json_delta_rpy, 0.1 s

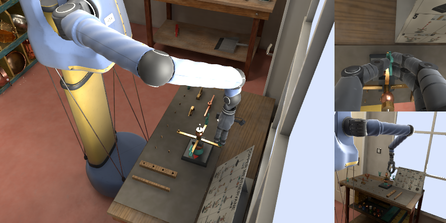R 794 -265 193, -6 -10 -99, -11 -99 11, 0, tips 0 -11 175, 15 10 177, -15 10 177. Base. Camera 887 -1278 1413, -24 65 -72, 95 32 -3

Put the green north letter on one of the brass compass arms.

{"arm": {"position": {"x": -0.2, "y": -0.2, "z": -1.3}}}
